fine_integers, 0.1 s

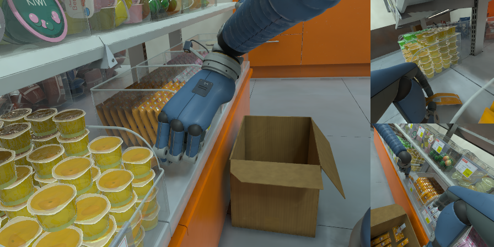R 547 -415 295, 0 0 -100, 82 58 0, 154, tips 26 -17 196, 37 167 198, 7 168 200, -22 168 194. L 736 137 50, 28 -2 -96, -21 -98 -4, 5, tips 29 -51 176, 32 -94 179, 11 -70 112, -18 -65 100. Camera 500 713 395, 31 -87 -38, -95 -29 -9
54688,-41539,29461,14460,27878,66,15360,2637,-1741,19634,3706,16711,19848,702,16789,19958,-2201,16847,19370,73626,13734,4995,-30830,3424,-4404,465,2919,-5149,17590,3235,-9407,17876,1120,-7000,11160,-1844,-6544,9954

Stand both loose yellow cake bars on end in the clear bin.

54712,-41568,29476,14462,27857,55,15360,2630,-1731,19637,3712,16702,19851,695,16783,19960,-2208,16840,19372,69839,14282,8049,-30027,6028,-4318,223,2935,-5273,17507,3227,-9249,17738,1120,-7000,11560,-1844,-6545,10254
